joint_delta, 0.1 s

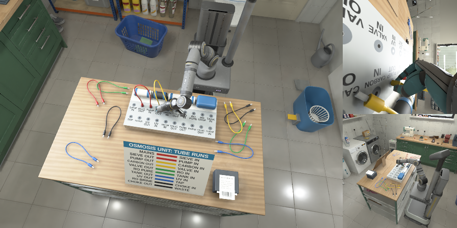R joints 39 34 33 85 -71 79 60, 467 -261 61, -50 -30 -81, 51 -86 1, 1, tips 8 29 103, 13 49 105, 6 38 53. Torso joints 467. Base. Camera 1065 -116 1191, -45 -5 -89, -16 99 2

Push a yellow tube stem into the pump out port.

R504500500508504495501499t508526488i506472485m500500500 B500500500
